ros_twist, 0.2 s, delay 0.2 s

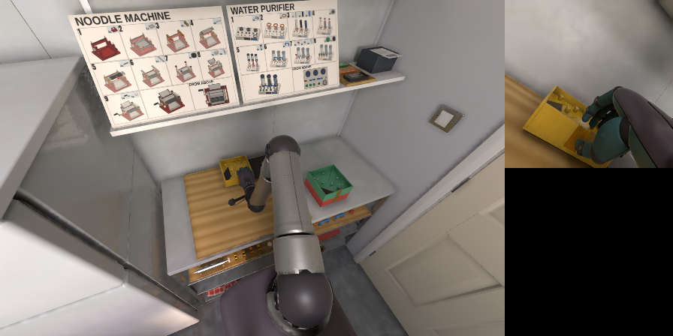R 670 -43 888, 69 -2 -73, 73 -3 69, 27, tips 15 22 125, 21 65 125, 4 64 126, -13 67 122, -28 93 108. Base. Camera 18 126 1697, 63 -23 -74, -34 -94 0

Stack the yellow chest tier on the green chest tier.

twist: {linear: {x: 0.003, y: -0.001, z: -0.024}, angular: {x: 0.00, y: 0.00, z: 0.00}}
gripper: {position: 0.027}
thumb: {thumb_x: 0.000, thumb_y: 0.000, thumb_z: 0.000}
index: {index_x: 0.000, index_y: 0.000, index_z: 0.000}
middle: {middle_x: 0.000, middle_y: 0.000, middle_z: 0.000}
ring: {ring_x: 0.000, ring_y: 0.000, ring_z: 0.000}
little: {little_x: 0.000, little_y: 0.000, little_z: 0.000}
cmd_vel: {linear: {x: 0.000, y: 0.000}, angular: {z: 0.00}}
